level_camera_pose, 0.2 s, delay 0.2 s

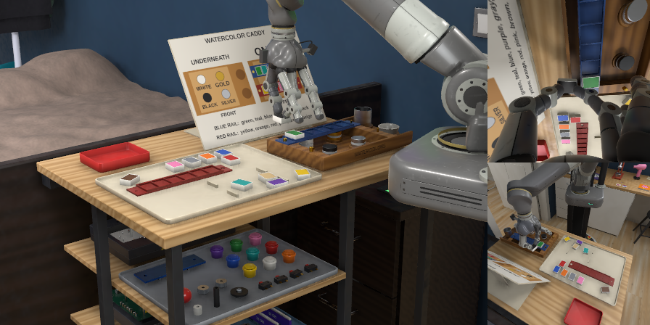R 90 532 1962, -1 100 0, 52 0 -86, 16, tips 0 -21 176, 30 113 166, 0 18 178, -30 115 165. Camera 639, 0 33 95, 100 1 0
R523633741499600500552500414016t500500500i500500500m500500500r500500500

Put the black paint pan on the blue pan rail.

R547633750500600500559500419001t500503499i500499501m500495498r500499501
